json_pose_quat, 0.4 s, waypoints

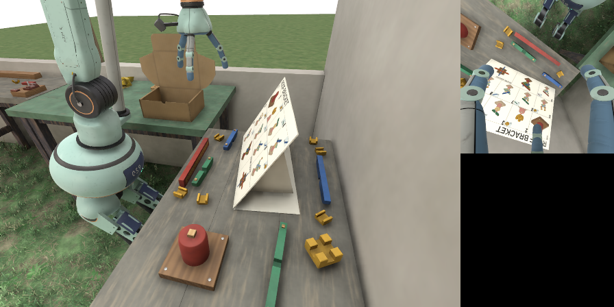R 345 6 348, 0 0 -100, 0 100 0, 142, tips 0 -82 147, 71 41 147, -71 41 147. Base. Camera 554 -670 527, -15 81 -57, 99 16 -3
{"arm": {"position": [0.345, 0.006, 0.348], "rotation": [0.000, 0.000, 1.000, -0.001], "gripper": 0.142, "thumb": [0.000, -0.082, 0.147], "index": [0.071, 0.041, 0.147], "middle": [-0.071, 0.041, 0.147]}, "base": [0.000, 0.000, 0.000]}

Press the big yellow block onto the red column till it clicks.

{"arm": {"position": [0.345, 0.005, 0.348], "rotation": [0.000, 0.000, 1.000, 0.000]}, "base": [0.006, -0.028, -0.007]}
